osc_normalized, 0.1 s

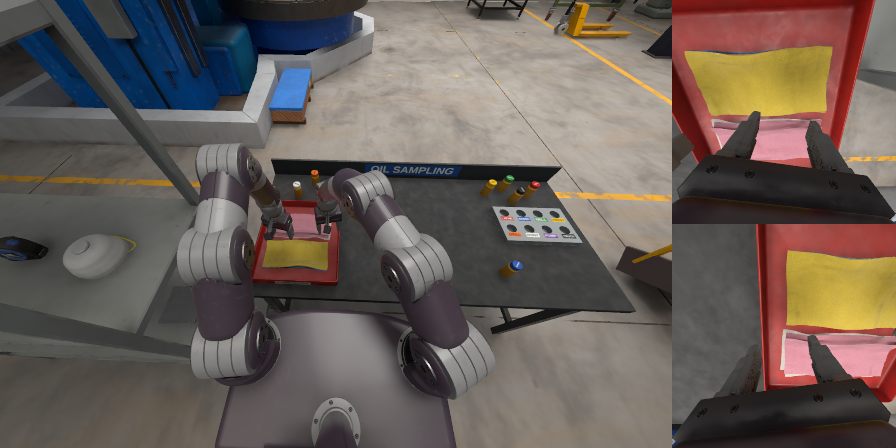R 509 56 130, 3 0 -100, -23 97 0, 65. L 477 236 130, 4 0 -100, 21 98 1, 65. Base. Camera 16 5 875, 57 3 -82, 5 -100 0

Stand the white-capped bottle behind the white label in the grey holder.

[0.038, -0.009, 0.000, 0.005, 0.020, -0.098, -0.37, 0.022, -0.014, 0.004, 0.007, 0.018, 0.095, -0.37, 0.000, 0.000, 0.000]
